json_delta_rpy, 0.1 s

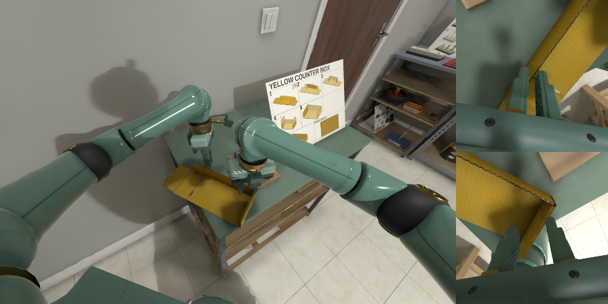R 425 42 90, 0 0 -100, 47 -88 0, 34. L 500 191 81, -16 -17 -97, -96 -19 19, 10. Base. Head 16 47. Camera 148 22 540, 65 19 -73, 28 -96 0

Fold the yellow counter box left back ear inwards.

{"right": {"position": {"x": 5.9, "y": 2.6, "z": -0.2}, "rotation": {"roll": 0.1, "pitch": 0.2, "yaw": 4.0}}, "left": {"position": {"x": 4.2, "y": 5.8, "z": -0.1}, "rotation": {"roll": -0.5, "pitch": 1.4, "yaw": 3.2}, "grip": 0.00}}
